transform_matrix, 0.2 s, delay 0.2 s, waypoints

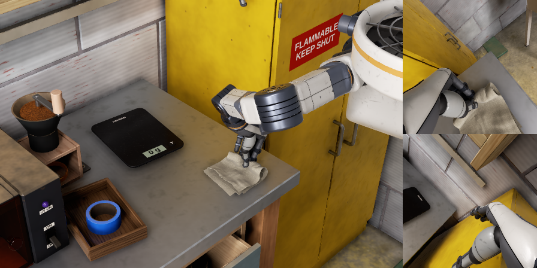R 462 80 357, 0 0 -100, 100 0 0, 96, tips 15 -12 123, 21 106 124, 4 106 125, -13 107 122, -28 104 102. L 267 255 27, 5 16 -99, 19 97 17, 0, tips 16 -40 125, 23 -52 126, 4 -48 126, -13 -47 122, -28 -49 109. Camera -358 1417 1081, 44 -67 -59, -83 -56 1
right matrix: 0.001 1.000 0.000 0.462 1.000 -0.001 0.001 0.080 0.001 0.000 -1.000 0.357; gripper: 0.096; thumb: 0.015 -0.012 0.123; index: 0.021 0.106 0.124; middle: 0.004 0.106 0.125; ring: -0.013 0.107 0.122; little: -0.028 0.104 0.102
left matrix: -0.981 0.189 0.052 0.267 0.195 0.968 0.159 0.255 -0.020 0.166 -0.986 0.027; gripper: 0.000; thumb: 0.016 -0.040 0.125; index: 0.023 -0.052 0.126; middle: 0.004 -0.048 0.126; ring: -0.013 -0.047 0.122; little: -0.028 -0.049 0.109

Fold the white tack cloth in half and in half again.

right matrix: 0.001 1.000 0.000 0.462 1.000 -0.001 0.000 0.080 0.000 0.000 -1.000 0.357
left matrix: -0.980 0.190 0.050 0.267 0.196 0.967 0.161 0.258 -0.018 0.168 -0.986 0.036; thumb: 0.022 -0.085 0.097; index: 0.018 -0.023 0.111; middle: 0.005 -0.035 0.118; little: -0.028 -0.048 0.109
